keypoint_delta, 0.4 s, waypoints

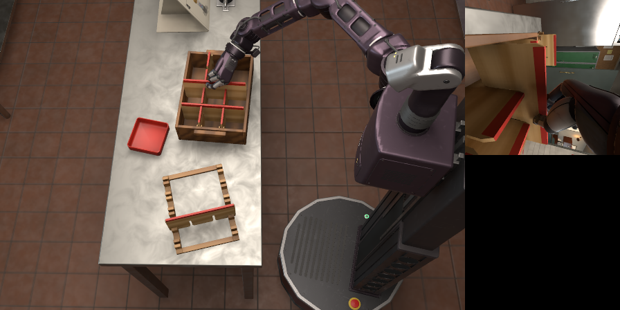R -116 1244 818, -73 69 -4, -4 -9 -100, 0, tips 12 32 104, 20 42 106, 5 43 105, -8 36 47, -18 35 43. Base. Camera 1370, -3 91 42, 100 4 0

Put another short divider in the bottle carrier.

R500528500501500501501500501t507537477i493479488m499482488r500499501l500500500 B500500500
